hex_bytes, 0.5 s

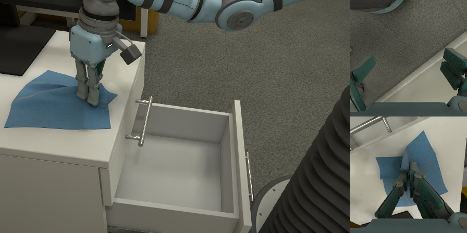R -128 412 487, -16 99 -3, -44 -10 -89, 2. L 423 533 36, 0 100 0, 64 0 -77, 120. Camera 774, 7 69 72, 99 -10 0

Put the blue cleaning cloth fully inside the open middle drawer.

A3A5BD34B59E9E65F8FFF800801800800800800000
